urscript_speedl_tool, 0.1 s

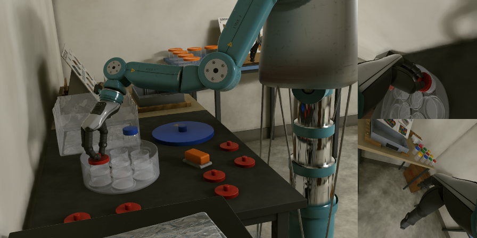R 362 320 1789, 0 100 0, -83 0 56, 96, tips 15 -12 123, 21 106 124, 4 106 125. L -240 399 993, 0 100 0, 50 0 87, 9, tips 16 -35 124, 24 -59 125, 6 -60 125. Base. Camera 1262, -2 31 95, 100 6 0

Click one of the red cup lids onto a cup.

speedl(in_tool([0.000, 0.000, 0.000, 0.00, 0.00, 0.00]), a=5) # right
rq_move(0) # right
set_thumb([0.000, 0.000, 0.000]) # right
set_index([0.000, 0.000, 0.000]) # right
set_middle([0.000, 0.000, 0.000]) # right
speedl(in_tool([-0.010, -0.019, -0.089, 0.00, 0.00, 0.09]), a=5) # left
rq_move(199) # left
set_thumb([-0.001, 0.035, 0.000]) # left
set_index([0.000, -0.027, 0.000]) # left
set_middle([0.000, -0.027, 0.000]) # left
set_base([0.000, 0.000, 0.00])
